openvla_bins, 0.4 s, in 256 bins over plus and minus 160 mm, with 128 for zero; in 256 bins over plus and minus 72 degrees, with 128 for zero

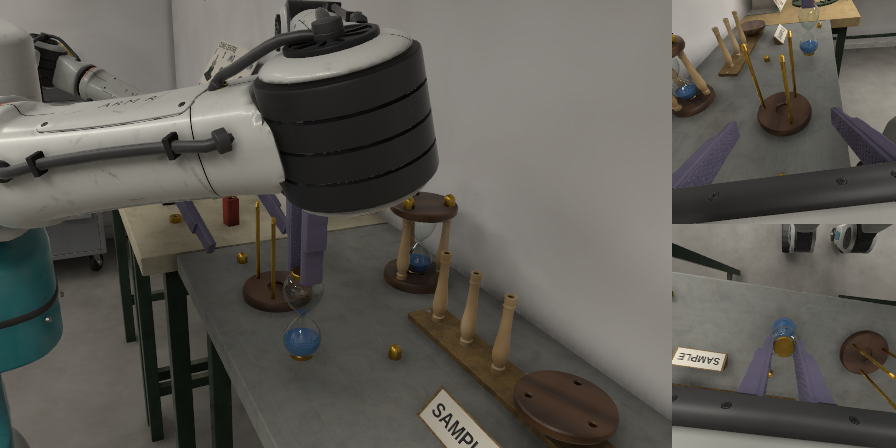R -36 50 671, -5 92 38, -44 -36 82, 28. L -144 16 937, 52 74 -42, -78 21 -59, 128. Base. Camera 453, 4 -92 -38

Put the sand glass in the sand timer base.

125 56 126 128 128 128 50 128 128 128 128 128 128 255 128 128 128
